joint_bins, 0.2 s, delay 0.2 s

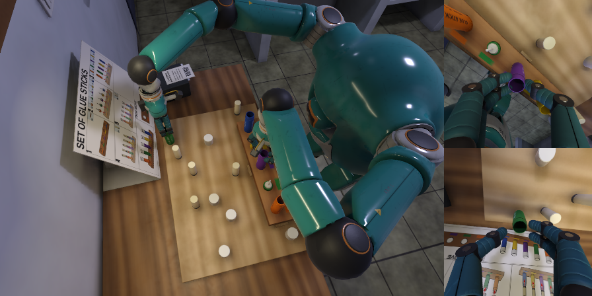R joints 127 42 -93 58 109 -86 -59, 641 -105 110, -1 1 -100, -17 98 1, 35, tips 0 -27 145, 12 25 146, -12 26 147. L joints 126 60 -77 129 -73 84 46, 355 76 121, -2 -1 -100, 64 -77 0, 17, tips 0 17 145, 12 -18 145, -12 -16 146. Torso joints 376. Base. Camera 545 392 780, -9 -48 -87, -98 22 -1

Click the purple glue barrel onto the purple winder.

128 128 128 129 128 128 129 64 128 132 128 128 125 128 128 125 128 128 128 128 128 128 128 128 4 128 131 130 128 125 129 128 125 129 128 128 128 128
